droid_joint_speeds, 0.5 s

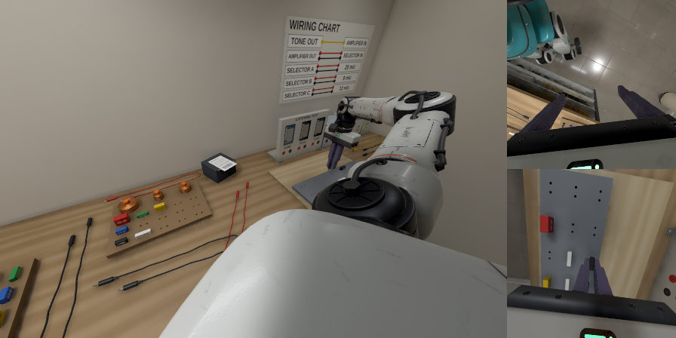R joints 63 115 -88 54 -67 79 -118, 68 -803 936, 0 0 -100, 82 -57 0, 11. L joints 144 77 -102 125 125 -116 55, 270 330 1143, 0 0 -100, 0 100 0, 128. Torso joints 369. Base. Head -64 35. Camera 108 -80 1355, 36 -74 -57, -90 -44 0

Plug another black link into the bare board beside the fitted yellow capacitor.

[-0.13, 0.18, 0.36, 0.90, -0.16, -0.01, 0.79, 1.00, -0.01, 0.01, 0.00, 0.01, -0.01, 0.01, 0.00, 0.00, 0.004, 0.000, 0.000, 0.000, 0.00, 0.00]
